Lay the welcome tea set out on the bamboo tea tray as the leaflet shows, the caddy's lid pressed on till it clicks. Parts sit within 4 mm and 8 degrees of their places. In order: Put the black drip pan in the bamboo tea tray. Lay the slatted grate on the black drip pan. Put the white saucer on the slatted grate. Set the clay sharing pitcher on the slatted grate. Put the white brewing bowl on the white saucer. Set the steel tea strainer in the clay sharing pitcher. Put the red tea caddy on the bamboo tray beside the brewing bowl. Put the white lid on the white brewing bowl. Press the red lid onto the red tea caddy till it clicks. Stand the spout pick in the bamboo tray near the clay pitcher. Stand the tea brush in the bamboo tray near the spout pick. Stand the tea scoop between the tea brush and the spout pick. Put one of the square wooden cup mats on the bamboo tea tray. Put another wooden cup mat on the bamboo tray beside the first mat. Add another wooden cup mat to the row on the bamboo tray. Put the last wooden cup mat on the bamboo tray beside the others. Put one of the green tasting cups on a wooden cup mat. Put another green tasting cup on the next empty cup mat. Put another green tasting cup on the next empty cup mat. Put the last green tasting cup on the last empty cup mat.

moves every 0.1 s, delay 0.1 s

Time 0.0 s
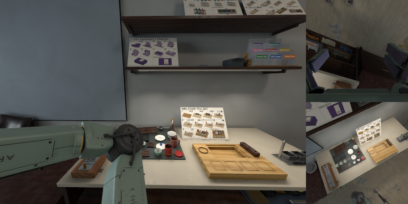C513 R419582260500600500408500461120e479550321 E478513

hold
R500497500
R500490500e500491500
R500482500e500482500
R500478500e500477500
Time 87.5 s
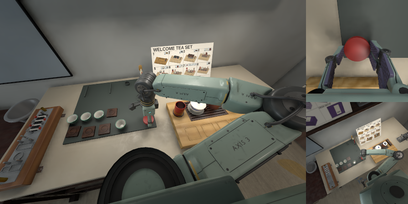C550 R496619321500600500479499598058e577549283 E489550

R519453504
R528455507
R539464510
R548473512
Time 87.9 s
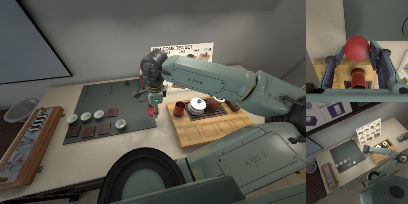C550 R504601323499600501479499598058e579545274 E489550

R554483512
R556490513
R553496512
R547500511
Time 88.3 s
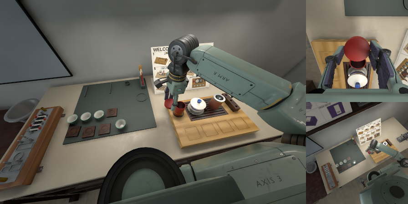C550 R526594329499600500479500598058e584549262 E489550

R534506508
R521510505
R508509502
hold
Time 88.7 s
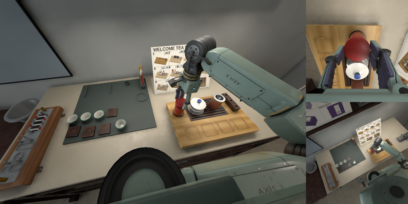C550 R538597331500600500479500598058e586554257 E489550

hold
hold
R500506501
R500512501
R500514501
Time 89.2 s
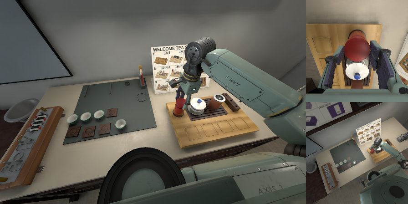C550 R538598332500600500480500598058e586554257 E489550

R500510500
R501508499
R500506500
R500506500
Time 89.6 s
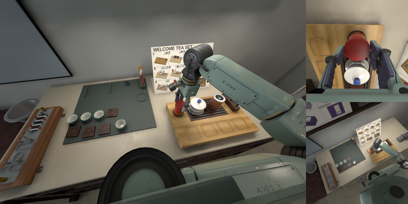C550 R538602332500600500479500598058e586557257 E489550

R500508500
hold
R501507500
hold
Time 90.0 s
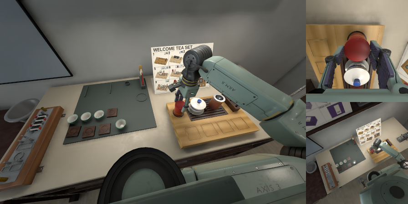C550 R538603332500600501479499598058e587557257 E489550

hold
R501503500
R501501500499500500510
R501500500
hold
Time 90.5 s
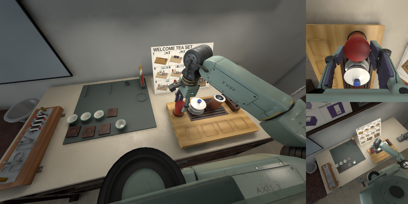C550 R538603332500600500479500598061e586557257 E489550

hold
R500498500
R500490500
R499481502e496486502
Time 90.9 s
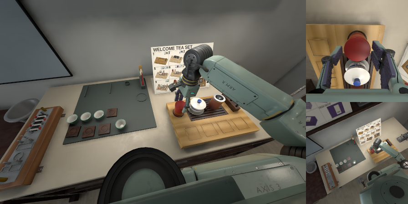C550 R538602332500600500479500598068e586557257 E489550

R491478510500504500500
R482480520500509500460
R472486531500516500460
R467490537500522500460
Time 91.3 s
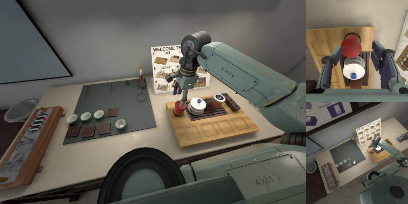C550 R533594337500600500488500599067e584550262 E489550

R464493540500525500460
R464494540501527500464
R465495538501528500500e478496546
R466495537501528500500e477500544
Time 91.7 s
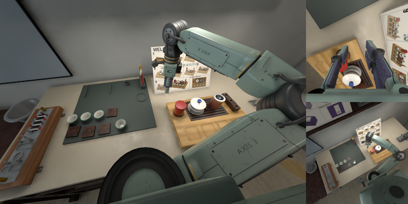C550 R519591353500600500524500597036e575541280 E489550

R467496537501528500500
R467495537501528500500e472497538
R466494538501529500500e470504541
R465496539501529500500
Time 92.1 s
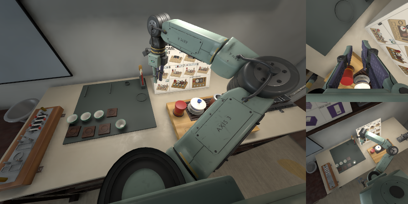C550 R505588368500600499560501580022e564540298 E489550

R464496540501528500500
R463495540501527500500
R466497538501523500500
R470501534501519500500
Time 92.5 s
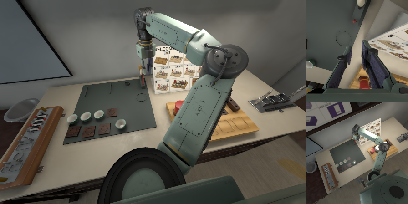C550 R490587384500600499586501552022e548540313 E489550

R478507525501512500500
R488511514501506500500
R496508506
R500503502501501500500
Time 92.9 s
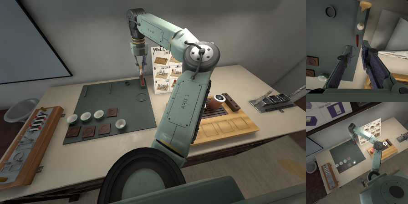C550 R482589393500600499593501538022e536541321 E489550

hold
hold
R500511500
R499523500
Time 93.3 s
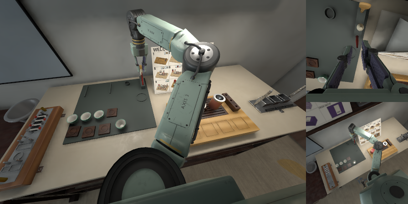C550 R482590393500600500593500537022e536542321 E489550

R500536500
R500540500
R500542500
R500539500
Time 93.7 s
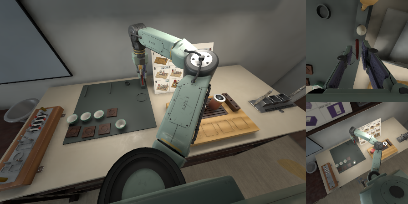C550 R482604393500600500593500537022e538547322 E489550

R500530500
R500521500
R500510500
R500504500
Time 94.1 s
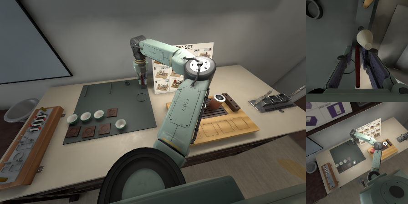C550 R482616393500600500593500537022e540553324 E489550

hold
R500500500500500500478
hold
hold
hold
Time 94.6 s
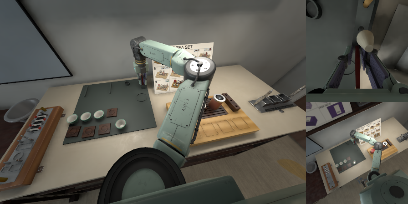C550 R482616393500600500593500537017e540553324 E489550

hold
hold
hold
hold
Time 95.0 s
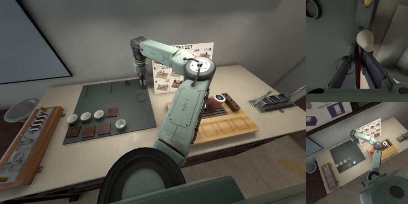C550 R482616393500600500593500537006e540553324 E489550

hold
hold
R500491500
R500482500
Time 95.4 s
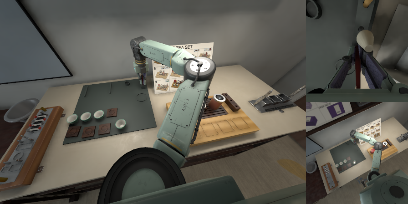C550 R482616393500600500593500537006e540553324 E489550

R501474498
R504473494
R514478483
R525484472
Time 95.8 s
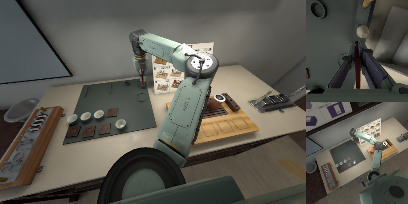C550 R483607392500600500593500537006e540549322 E489550

R535490465
R541494462
R545496464
R550496467e541511463
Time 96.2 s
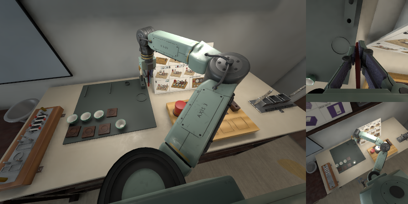C550 R495602379500600501593500537006e554544310 E489550

R553496472e538517464
R554498478
R555497482
R556496485
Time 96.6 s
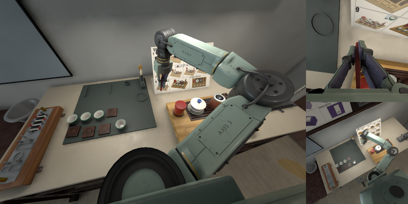C550 R516600368500600501593500537006e570548295 E489550

R557496490
R559497493
R559497495e510498475
R557496497e507497479
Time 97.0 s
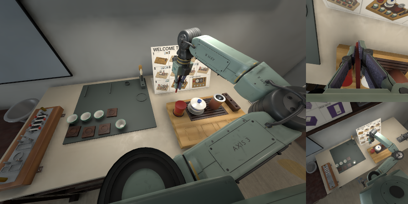C550 R540599363499600500593501537006e578549282 E489550

R558496499e506500483
R559496500
R559496501
R558496501
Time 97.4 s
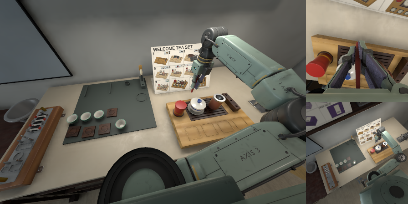C550 R564597363499600500593501537006e580549275 E489550

R557497500
R558497499
R559497498
R556497497
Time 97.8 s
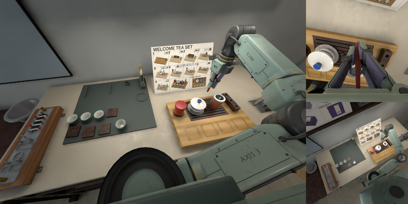C550 R588596363499600500593501537006e581551274 E489550

R554499495
R548503493
R533508494
R519511497
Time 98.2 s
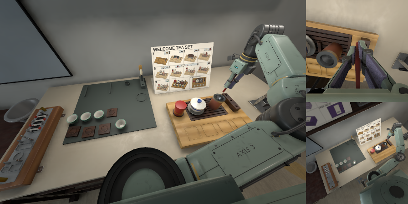C550 R610595361499600500593501537006e580553278 E489550

R507508499
hold
hold
hold
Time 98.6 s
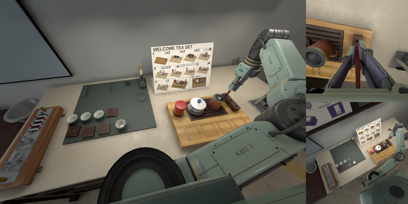C550 R615598360500600500593500537006e581554278 E489550

R500501501
R500503501
R500505501
R500506500
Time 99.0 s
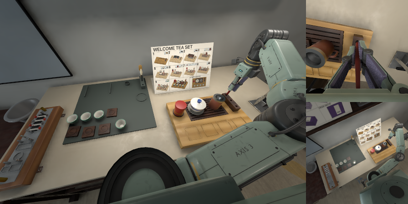C550 R615599360500600500593500537006e581554278 E489550

R500506500
R500506500
R499505501
R500506500
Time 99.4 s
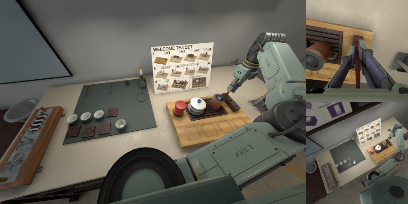C550 R615602360500600500593500537006e581556277 E489550

R500506500
R500506500
R500506500
R500506500
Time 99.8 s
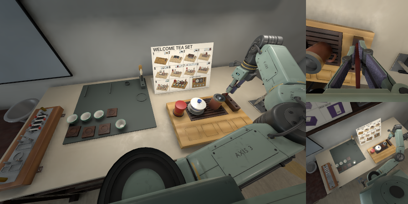C550 R615604360500600500593500537006e582557277 E489550

R500506500
R500506500
R500506500
R500506500
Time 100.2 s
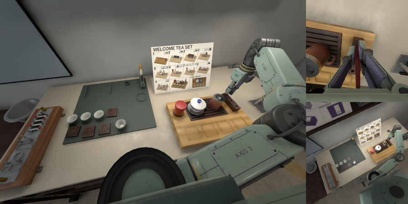C550 R615606360500600500593500537006e582558277 E489550

R500505500
hold
hold
hold
R500501500500500500519
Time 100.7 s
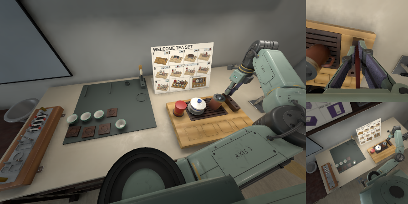C550 R615608360500600500593500537006e582559277 E489550

hold
hold
hold
R501501500
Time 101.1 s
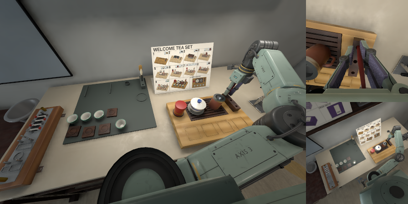C550 R615608360500600500593500537020e582559277 E489550

hold
R500495500
R500485500
R500473500
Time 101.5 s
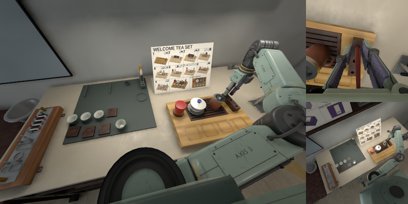C550 R615607360500600500593500537025e582559276 E489550

R500459500
R500451500
R499449501
R493454502500500500506
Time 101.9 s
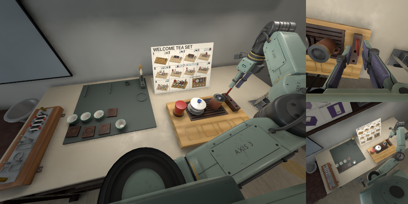C550 R615590360500600500593500537025e579551279 E489550

R479465507
R464477510500501500500
R451489511
R446497510500502500500
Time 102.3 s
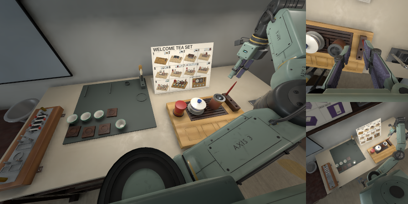C550 R604577363500600500593500537031e575544282 E489550

R444501509
R444503507500502501500
R442503505500502501500
R443503504500502501500
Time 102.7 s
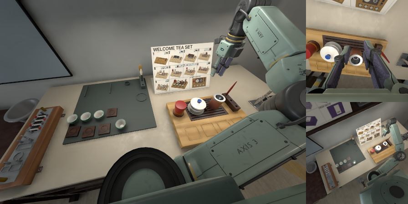C550 R581577366500600501594499534031e576542279 E489550

R444503504500502501500
R443503505500503501500
R442503505
R442503505500502501500
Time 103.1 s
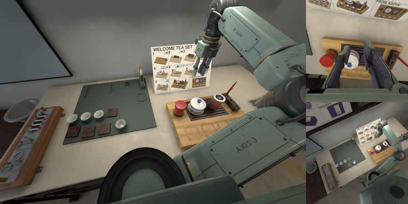C550 R558578367500600501595499531031e574540280 E489550

R444503506500502501500
R444503508500503501500
R443503510
R443503513500502500500
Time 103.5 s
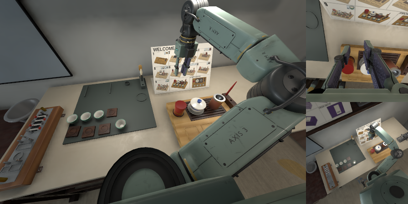C550 R535579370500600501596500528031e570538287 E489550

R445503516500502500500
R447502519500503500500e477507536
R447502523e473512540
R450503526500502501500
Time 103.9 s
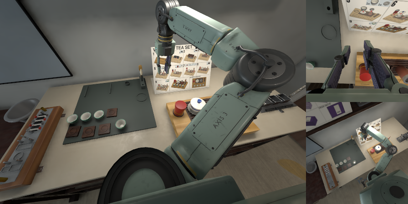C550 R512581377501600500597499525031e561537300 E489550

R453503529
R455503533501502500500
R458505538501502500500
R463508539
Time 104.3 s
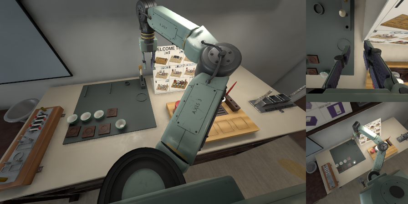C550 R493582389500600500597500522031e545540315 E489550

R468513538501501500500
R477518531501501500500
R487520520
R495518510
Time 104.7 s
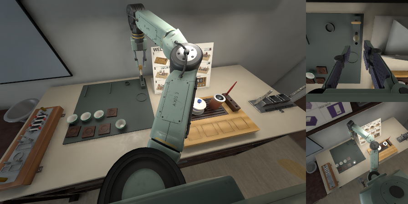C550 R481587403500600499598500521031e527544326 E489550

hold
hold
R501500500
hold
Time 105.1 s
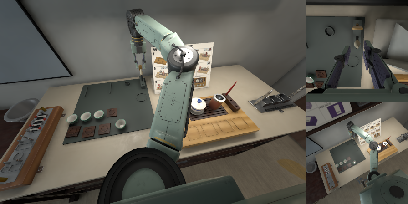C550 R480591404500600500598500521031e525546328 E489550

R500504500
R500514499
R500526499
R500536500
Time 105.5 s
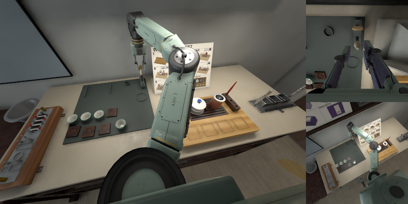C550 R480595404500600500598500521031e527547328 E489550

R500541500
R500542500
R500537500
R500526500
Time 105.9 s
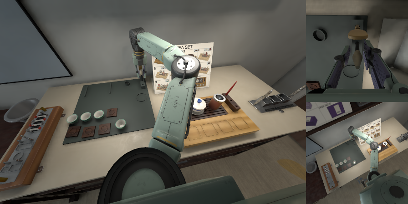C550 R480611404500600500598500521031e530554329 E489550

R500518500
R500508500
hold
hold
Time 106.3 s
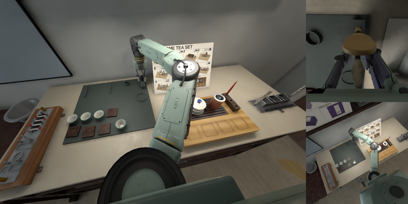C550 R480617404500600500598500521031e531558329 E489550

R500499500500500500469
hold
hold
hold
hold
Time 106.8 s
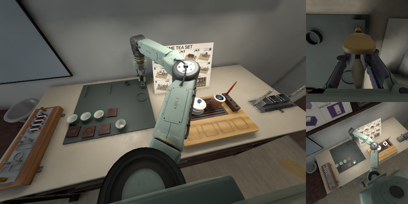C550 R480617404500600500598500521020e531558329 E489550

hold
hold
hold
hold
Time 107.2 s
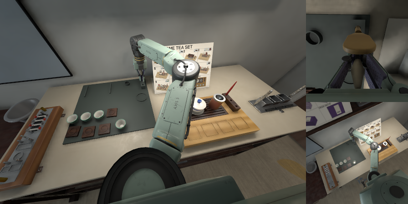C550 R480617404500600500598500521007e531558329 E489550

hold
R500492500
R500483500
R500473500
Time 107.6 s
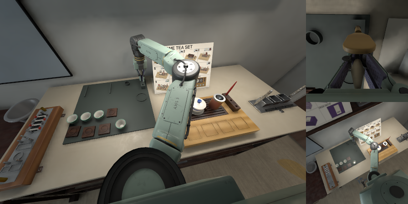C550 R480616404500600500598500521006e531558329 E489550

R501469498
R506462489
R513459479
R521463469
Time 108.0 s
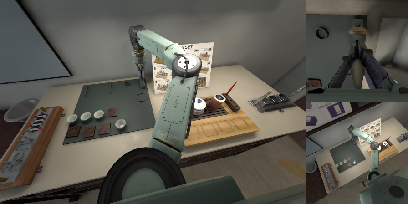C550 R481604402500600500598500521006e531551327 E489550

R526472463
R532480459
R536484459
R540489461
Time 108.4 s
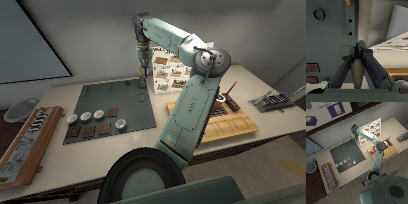C550 R491591388500600502598500521006e546543317 E489550

R542492464
R545494467
R548495469
R550497471
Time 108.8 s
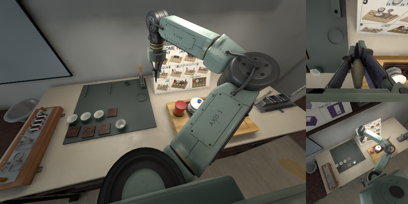C550 R508587374500600501598500521006e561540301 E489550

R550498474
R552497478
R554497480
R554497482
